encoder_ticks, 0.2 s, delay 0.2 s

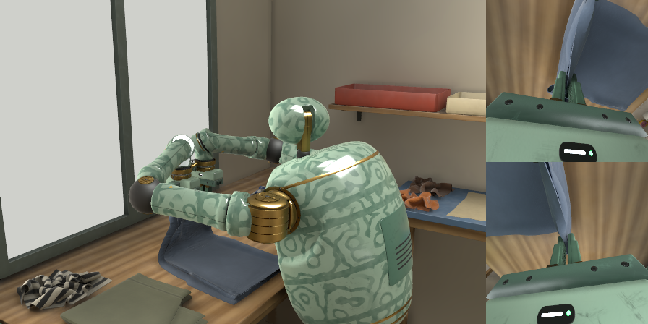R joints 114 19 -78 91 137 -128 28, 572 -54 128, 1 0 -100, 100 2 1, 6. L joints 116 20 -80 92 139 -126 28, 570 65 129, -1 0 -100, -100 -1 1, 8. Torso joints 104. Base. Camera -445 1216 685, 55 -80 -25, -83 -56 -1
3347,2261,1161,3086,3612,590,2363,6,3367,2281,1134,3095,3626,613,2361,8,104,0,0,2048

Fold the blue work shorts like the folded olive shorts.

3364,2269,1154,3107,3636,591,2381,5,3385,2288,1129,3116,3647,613,2378,5,103,0,0,2048
